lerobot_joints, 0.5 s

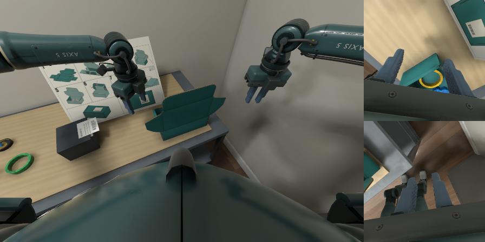R joints 107 52 -110 100 -81 81 45, 474 -260 167, 1 1 -100, 1 -100 -1, 26. L joints 100 38 -107 99 -85 79 124, 476 170 139, 2 3 -100, 91 -42 1, 66. Torso joints 458. Base. Head 0 52. Camera 105 0 509, 62 0 -79, 0 -100 0
{"right_j1.pos": 106.6, "right_j2.pos": 52.0, "right_j3.pos": -109.9, "right_j4.pos": 100.1, "right_j5.pos": -81.2, "right_j6.pos": 80.8, "right_j7.pos": 45.4, "right_grip.pos": 23, "left_j1.pos": 100.3, "left_j2.pos": 38.2, "left_j3.pos": -106.7, "left_j4.pos": 98.8, "left_j5.pos": -85.3, "left_j6.pos": 79.5, "left_j7.pos": 124.1, "left_grip.pos": 60, "t1.pos": 458.0, "forward.pos": 0.0, "left.pos": 0.0, "turn_left.pos": 0.0, "pan.pos": 0.0, "tilt.pos": 51.9}

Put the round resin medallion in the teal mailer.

{"right_j1.pos": 106.7, "right_j2.pos": 52.0, "right_j3.pos": -109.9, "right_j4.pos": 100.2, "right_j5.pos": -81.2, "right_j6.pos": 80.8, "right_j7.pos": 45.5, "right_grip.pos": 23, "left_j1.pos": 104.8, "left_j2.pos": 62.4, "left_j3.pos": -112.3, "left_j4.pos": 105.8, "left_j5.pos": -89.7, "left_j6.pos": 80.9, "left_j7.pos": 109.1, "left_grip.pos": 72, "t1.pos": 457.7, "forward.pos": 0.1, "left.pos": -0.2, "turn_left.pos": 0.0, "pan.pos": 0.0, "tilt.pos": 51.9}
